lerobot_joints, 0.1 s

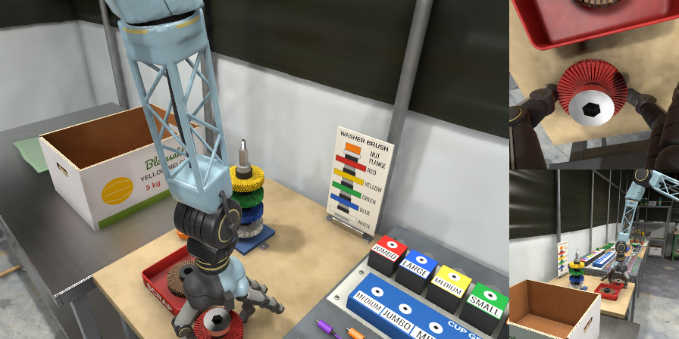R joints 1 57 4 115 -26 8 27, 614 22 23, 2 -1 -100, 100 0 2, 92, tips 0 -61 176, 30 119 162, 0 54 178, -30 121 160. Torso joints 632. Camera 441 -408 664, 44 74 -51, 86 -51 0
{"j1.pos": 0.9, "j2.pos": 56.8, "j3.pos": 3.9, "j4.pos": 115.0, "j5.pos": -26.3, "j6.pos": 8.2, "j7.pos": 27.4, "grip.pos": 60, "thumb_x.pos": 0.0, "thumb_y.pos": -61.2, "thumb_z.pos": 176.3, "index_x.pos": 30.3, "index_y.pos": 118.6, "index_z.pos": 162.3, "middle_x.pos": 0.0, "middle_y.pos": 53.9, "middle_z.pos": 178.3, "ring_x.pos": -30.3, "ring_y.pos": 121.2, "ring_z.pos": 159.5, "t1.pos": 632.1}

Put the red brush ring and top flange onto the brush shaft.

{"j1.pos": 0.8, "j2.pos": 56.7, "j3.pos": 3.9, "j4.pos": 115.2, "j5.pos": -26.5, "j6.pos": 8.2, "j7.pos": 27.2, "grip.pos": 50, "thumb_x.pos": 0.0, "thumb_y.pos": -42.2, "thumb_z.pos": 175.3, "index_x.pos": 30.3, "index_y.pos": 111.6, "index_z.pos": 167.3, "middle_x.pos": 0.0, "middle_y.pos": 26.2, "middle_z.pos": 174.3, "ring_x.pos": -30.3, "ring_y.pos": 113.2, "ring_z.pos": 165.5, "t1.pos": 632.0}
